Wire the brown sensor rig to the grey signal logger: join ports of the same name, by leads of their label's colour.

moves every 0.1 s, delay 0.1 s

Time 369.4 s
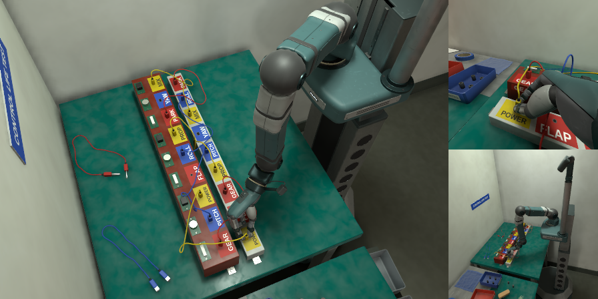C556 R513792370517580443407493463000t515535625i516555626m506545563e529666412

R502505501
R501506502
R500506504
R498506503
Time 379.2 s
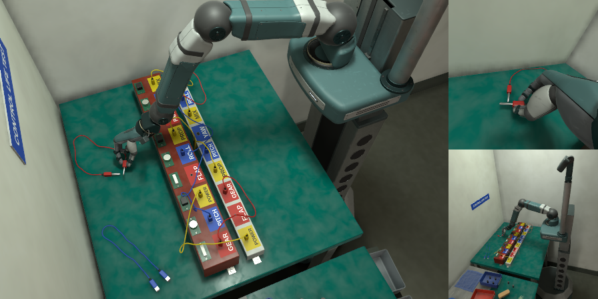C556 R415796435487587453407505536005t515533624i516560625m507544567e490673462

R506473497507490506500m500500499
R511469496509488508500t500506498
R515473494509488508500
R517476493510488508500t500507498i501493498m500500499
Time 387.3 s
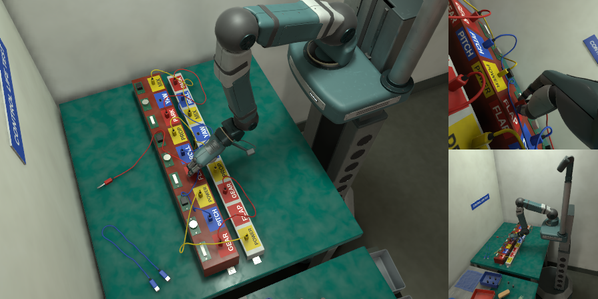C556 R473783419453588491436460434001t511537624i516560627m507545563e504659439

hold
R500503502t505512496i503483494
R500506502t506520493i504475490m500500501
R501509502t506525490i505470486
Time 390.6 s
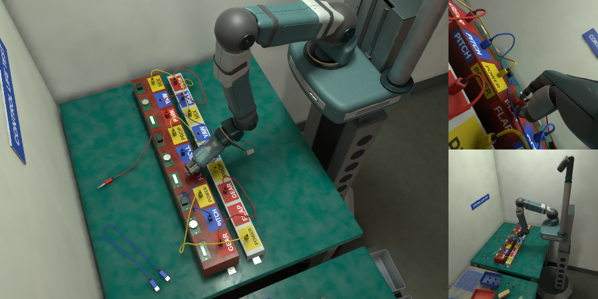C556 R473784419455589490435459436008t513533623i515568625m506543571e504660439

R503496500t506484502m500500502
R506488501t506484503m500500502
R507479501500499500500
R508472502t499502500
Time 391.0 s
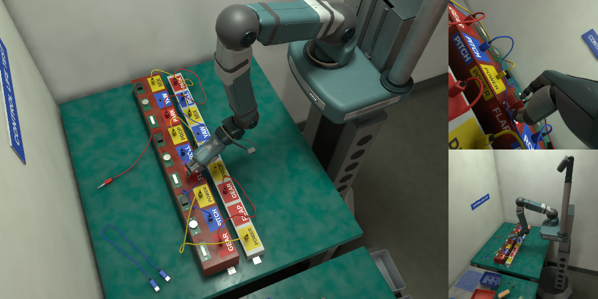C556 R474782419455589490434460436018t517523624i515568625m506543573e505657439

R509471502500499500500t496509499
R508473502
R505484501
R502495500t499503500
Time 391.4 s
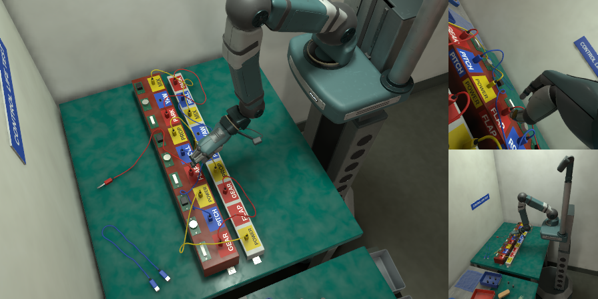C556 R478769419456589489435460435018t516523624i515568625m506543574e511645442

hold
hold
R493491501496504497500t500498500i500502500
R486483503492509493500
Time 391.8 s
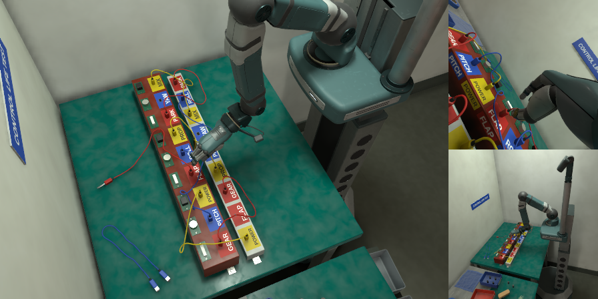C556 R479768419456589489435460435015t515526624i515568625m506543574e512643442

R480485504490511492500
R475492504490512492500
R470498504490512492500
R468502505490513492500
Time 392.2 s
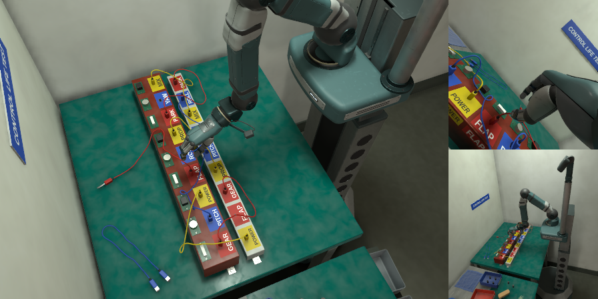C556 R471762420464592483422460452018t515524624i515570625m506544574e513637448

R468505506489513492500
R467506506489513493500
R466508506490513493500
R465510507490513493500
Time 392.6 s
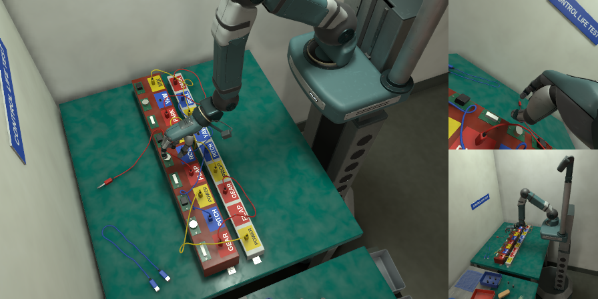C556 R459764422470592475411464472018t515524624i515570625m506544574e510639452

R465512507489513494500
R464513507489513494500
R464514507489512494500
R465516507489512494500
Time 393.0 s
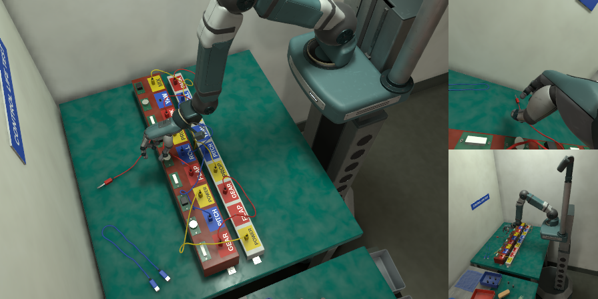C556 R442769424475590464404473498018t515524624i515570625m506544574e504646455

R465518507489513494500
R465519507489513494500
R465521507488512495500
R466523507488513495500
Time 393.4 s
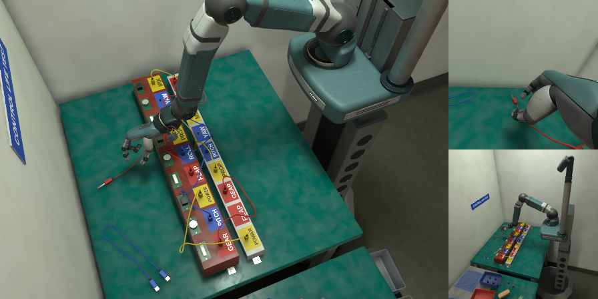C556 R426777425476585454403484520018t515524624i515570625m506544574e497656457

R469525507488512494500
R472527507489512495500
R478529506489511496500
R486528504491509496500
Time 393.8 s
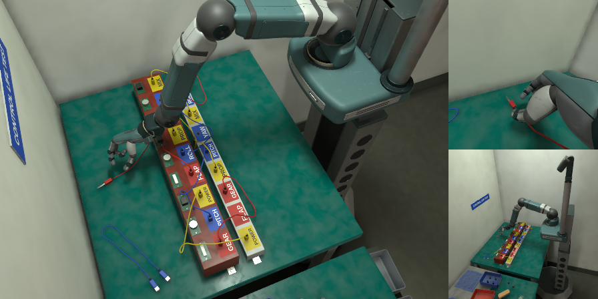C556 R412788427474578443408498539018t515524624i515570625m506544574e492671458

R494517503495505498500
hold
R500500502
hold
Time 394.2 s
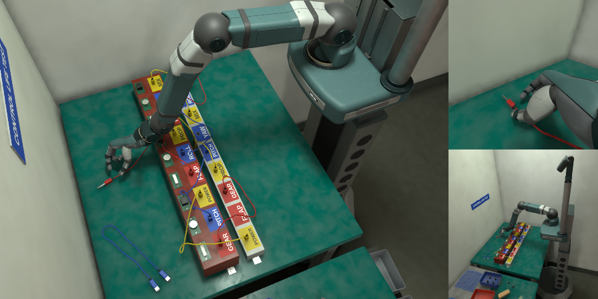C556 R408795428472574439412505547018t515524624i515570625m506544574e490679459

R499501500
R494503495
R489506491500499499500
R487510490
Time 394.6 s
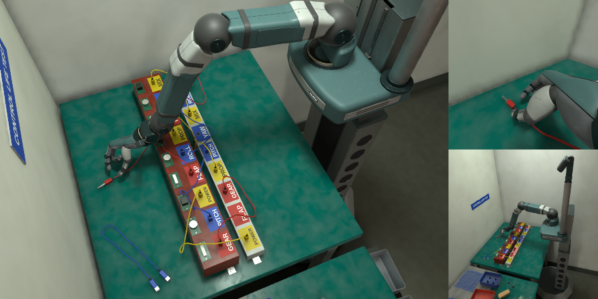C556 R407796427472574439412505547018t515524624i515570625m506544574e490681459

R489512491500499500500
R492513494500499500500
R496512497
R499508499
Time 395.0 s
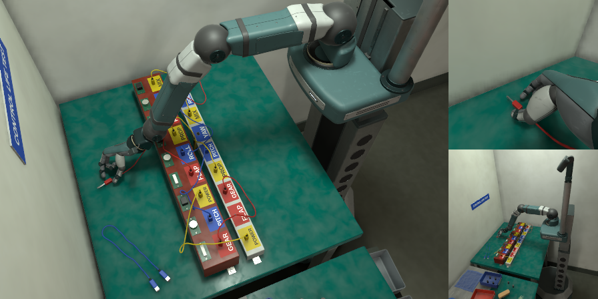C556 R403801423473574439411506546018t515524624i515570625m506544574e490689457

hold
hold
Rt500505500i500496500
hold
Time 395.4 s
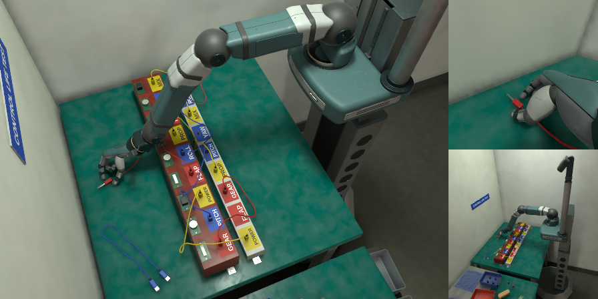C556 R402802423473574439411505545018t515524624i516569625m506544574e490691457

Rt500505500
Rt500504500i500495500
Rt500504500
Rt500504500i500495500
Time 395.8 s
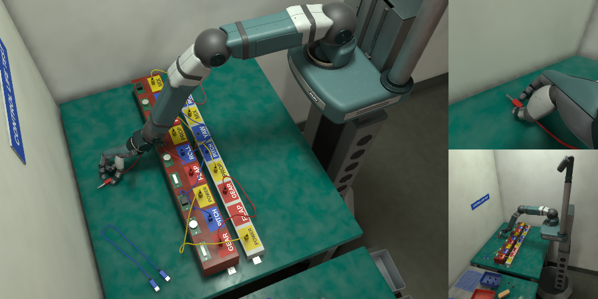C556 R402802423473574439411505546011t515530624i516567626m506544574e490691457

Rt500504500i500494500
Rt500504500i500493500
Rt500504500i500493499
Rt499504500i500491499
